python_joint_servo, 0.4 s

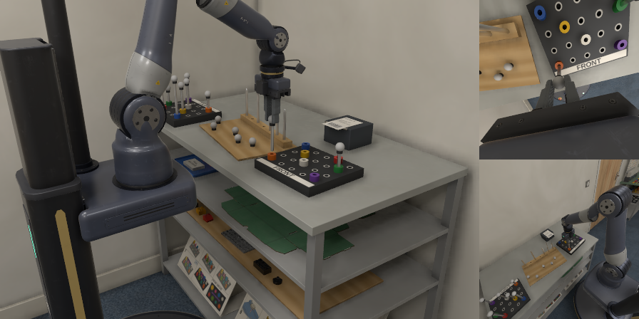R joints 2 25 98 0 58 -1, 453 -12 158, 0 -1 -100, 0 -100 1, 23. Torso joints 527. Base. Camera -286 -1011 556, 49 78 -39, 84 -54 -2
arm.servo_j([0.028, 0.430, 1.703, -0.006, 1.007, -0.026])
arm.gripper.move(0.023)
torso.move(0.527)
base.move(0.000, 0.000, 0.000)

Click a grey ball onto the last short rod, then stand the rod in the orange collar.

arm.servo_j([0.037, 0.450, 1.734, 0.012, 0.948, -0.044])
arm.gripper.move(0.013)
